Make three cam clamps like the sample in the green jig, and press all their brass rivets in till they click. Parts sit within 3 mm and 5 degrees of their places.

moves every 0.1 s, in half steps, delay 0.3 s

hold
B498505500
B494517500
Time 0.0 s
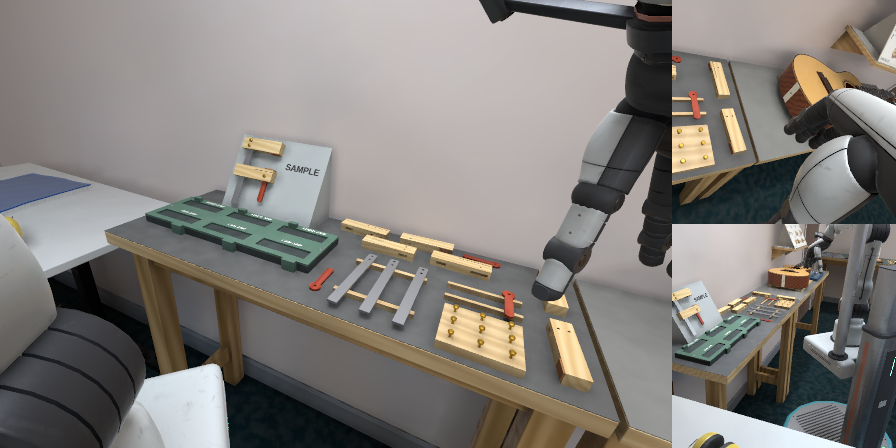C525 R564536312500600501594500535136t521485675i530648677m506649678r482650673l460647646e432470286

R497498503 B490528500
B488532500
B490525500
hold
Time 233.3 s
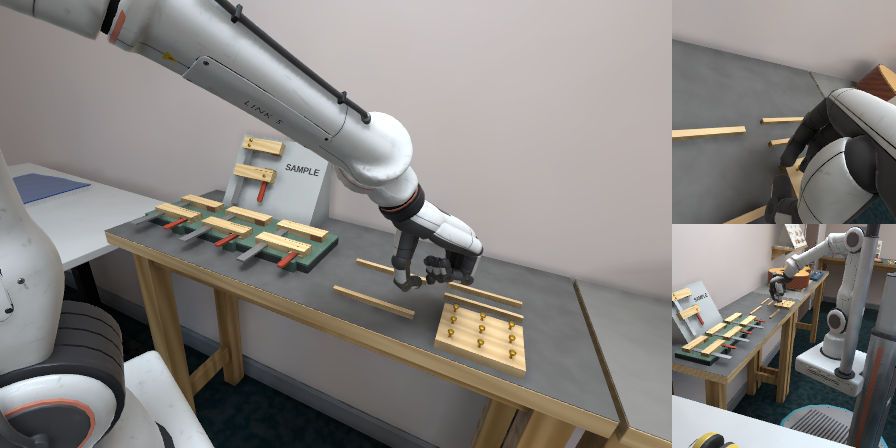C525 R549585367505600503593494537002t524549655i526584657m509562605r486557594l470556585e435480303

R520500489501498496500
hold
hold
hold
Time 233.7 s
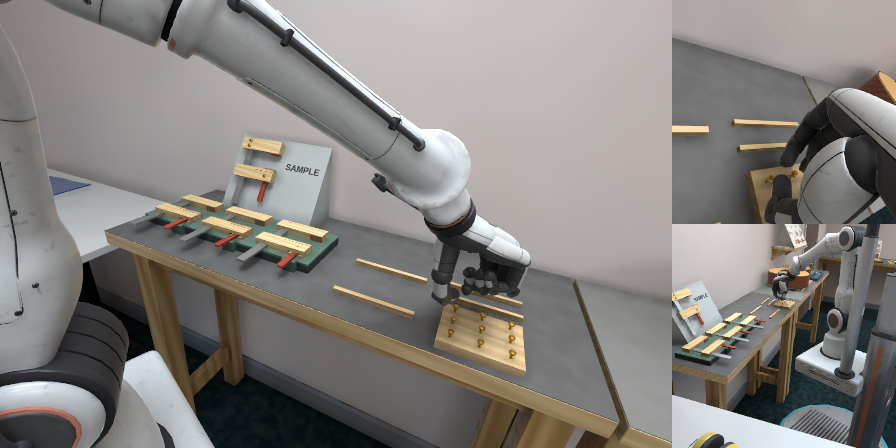C525 R559586363507600504591492542002t524549655i526584657m509562605r486557594l470556585e440481305

hold
hold
R496500501
hold
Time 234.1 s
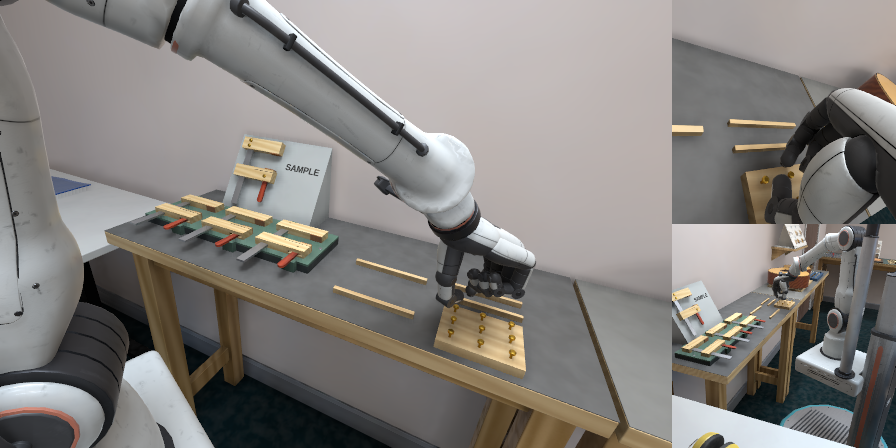C525 R560586362508600504590491542002t524549655i526584657m509562605r486557594l470556585e441481305

hold
hold
R498504500
R496512501
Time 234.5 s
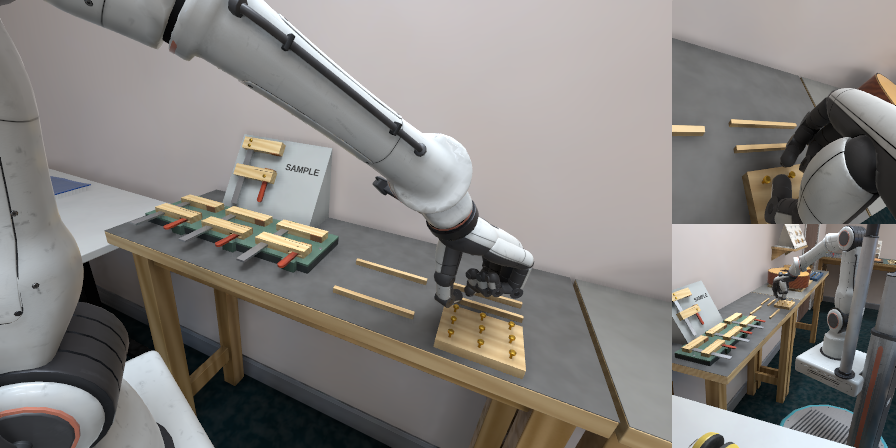C525 R560586363508600504590491542002t524549655i526584657m509562605r486557594l470556585e440481305

R497522503501500498500
R497528503
R496528501
R498524500
R500516500
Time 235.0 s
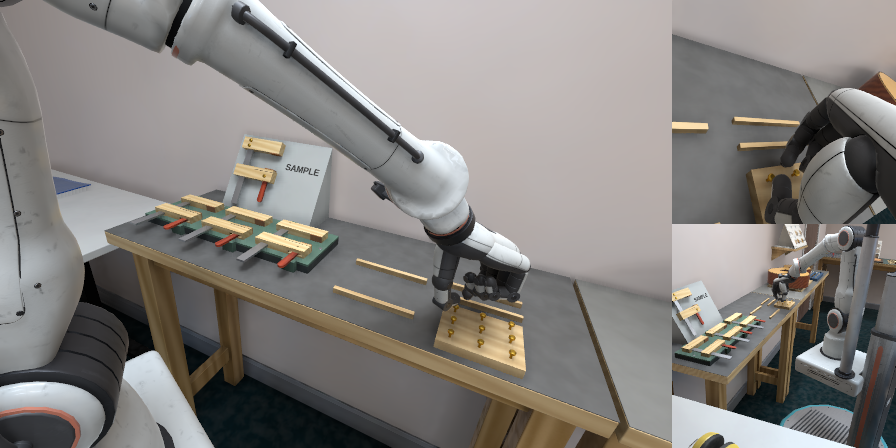C525 R559589363509600504590490542002t524549655i526584657m509562605r486557594l470556585e441481306

R500510500
hold
hold
Rt500503500i500497500
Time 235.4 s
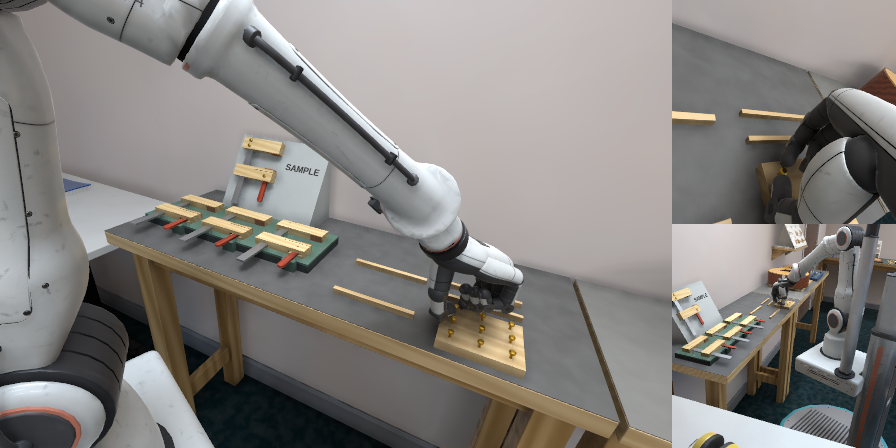C525 R559594363509600505590490542002t524549655i526584657m509562605r486557594l470556585e444481307

Rt500505500i500495500
Ri500495500
R498502499t500499501i500498500
Rt501501499i501497498m499500499r500500499l500500499
Rt501504497i502494496m500500495r500500496l500500496
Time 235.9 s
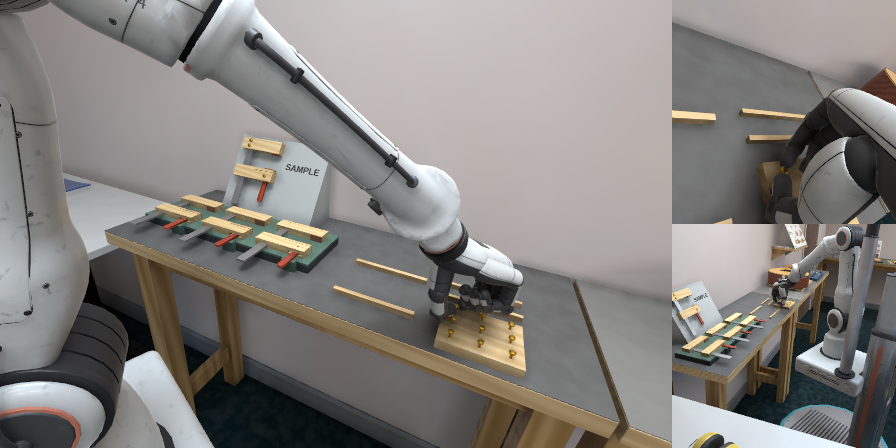C525 R559594363509599505590490542000t524552654i526582657m509562605r486557594l470556585e444481307

Rt501507496i502492495l501500496
Rt501507497m500500495r500500496l501501496
R500500500i501493497m500500496r500500496l501501496
Rt501507498m500500496r500500496
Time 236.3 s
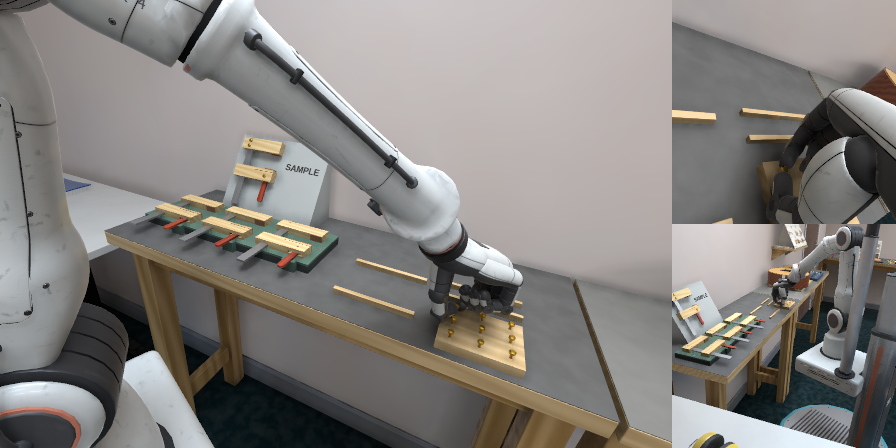C525 R559595363509599505590490542000t524553654i526580656m509562604r486557592l470556583e444481307

Rm500500496r500501496l500501497
Rm500500496r500501496l500501497
R500494500i501492497m500500496r499501496l500501497
R500488498m500500496r499501496l500501497
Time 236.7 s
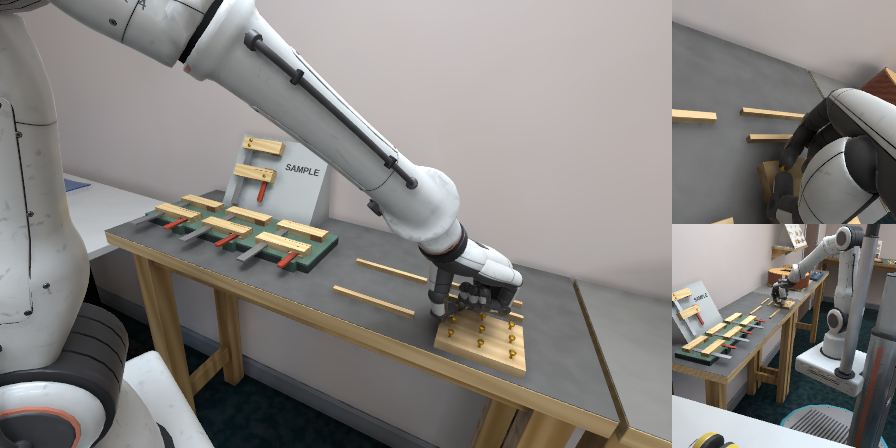C525 R559595363509599505590490542000t524553653i527579656m509562597r486557587l470557578e444481307

R500482498m500501496l500501497
R498478499
R490482501m500501498r500502498
R480484503
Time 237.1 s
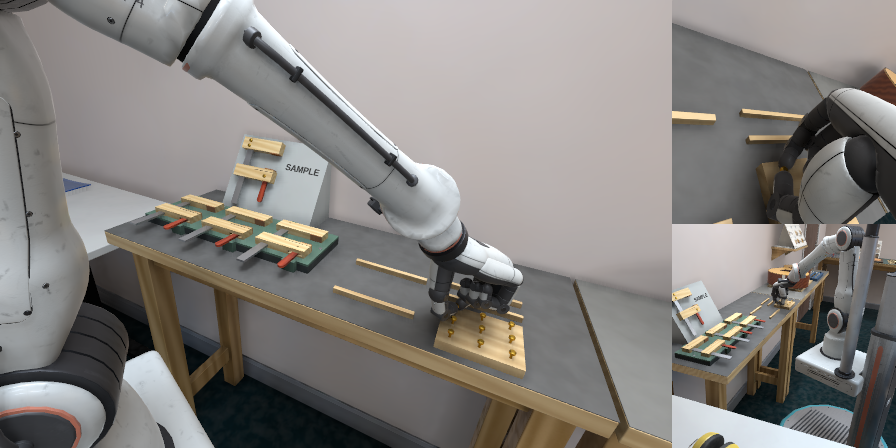C525 R559594363509600505590490542000t524553654i527579657m509562592r486558582l469558575e443481307

R465478507
R447472511
R431468520
R421468528
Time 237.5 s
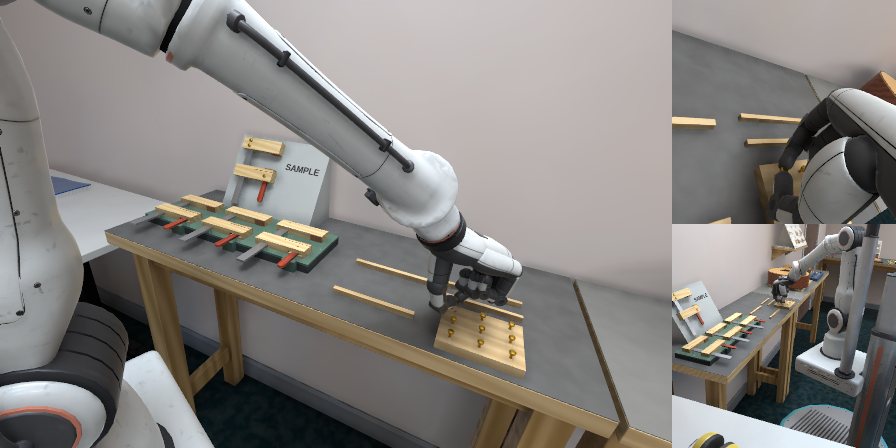C525 R557590364509599505590490542000t524553654i527579657m509564589r486560580l469559572e440481305

R413472539
R409482548
R411492556
R410498562
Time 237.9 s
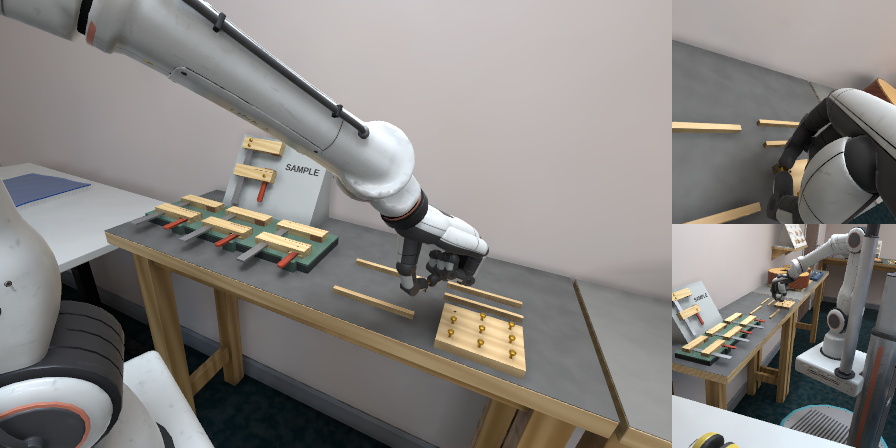C525 R540582369510599505590489542000t524553654i527579657m509564589r486560580l469559572e424481296

R413500563
R411502564t502508497r499501499
R411502564500498506500
R409502564
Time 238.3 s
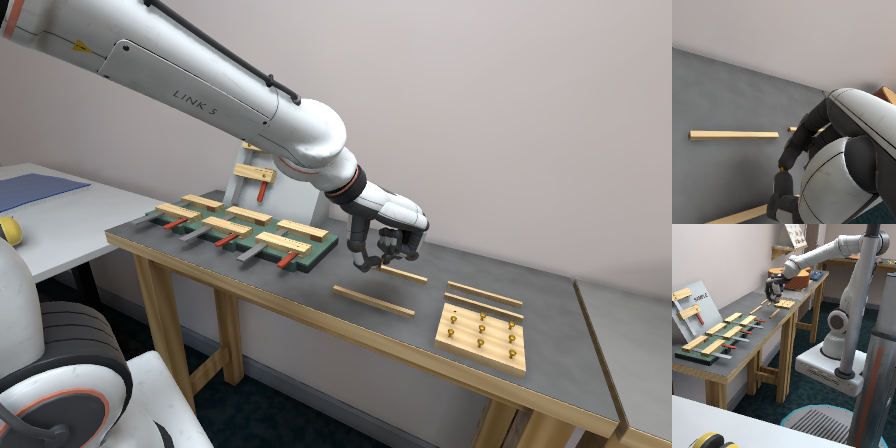C525 R523581379510599504590489541000t524553654i527579657m509564589r486560580l469559572e421483289

R411502564
R413502563
R412502561
R409502564
